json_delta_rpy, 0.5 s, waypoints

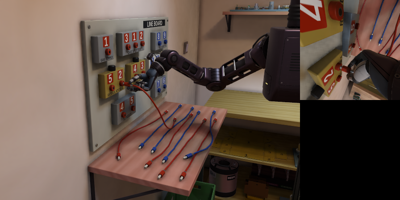R 610 -59 278, 69 72 3, 8 -3 -100, 5, tips 4 29 103, 13 56 105, 6 38 53, -9 36 47, -19 35 43. Base. Camera 298 962 547, 21 -93 -30, -98 -22 0

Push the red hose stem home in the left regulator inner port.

{"arm": {"position": {"x": -15.5, "y": 2.9, "z": -1.0}, "rotation": {"roll": 0.1, "pitch": 0.0, "yaw": 0.1}, "grip": 0.10, "thumb": {"thumb_x": 8.0, "thumb_y": -5.3, "thumb_z": 1.7}, "index": {"index_x": 0.0, "index_y": -2.6, "index_z": 0.1}, "middle": {"middle_x": 0.0, "middle_y": -1.2, "middle_z": 5.2}, "ring": {"ring_x": 0.0, "ring_y": -1.6, "ring_z": 4.7}, "little": {"little_x": 0.5, "little_y": -1.6, "little_z": 4.2}}, "base": {"forward": -0.1, "left": 0.0, "turn_left": 0.0}}
